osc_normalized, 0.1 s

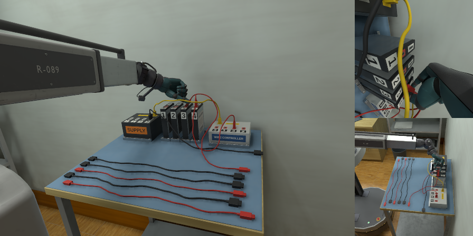R 822 -58 171, -7 -82 -57, 100 -3 -9, 0, tips 13 36 122, 16 63 122, 7 33 71, -8 29 64, -17 31 57. Base. Camera 1 -329 386, 88 35 -31, 34 -94 -9

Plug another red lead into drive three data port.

[0.002, 0.016, 0.005, -0.001, -0.027, -0.001, 1.00, 0.000, 0.000, 0.000, 0.000, 0.000, 0.000, 0.000, 0.000, 0.000, 0.000, 0.000, 0.000, 0.000, 0.000, 0.000, 0.000, 0.000, 0.000]
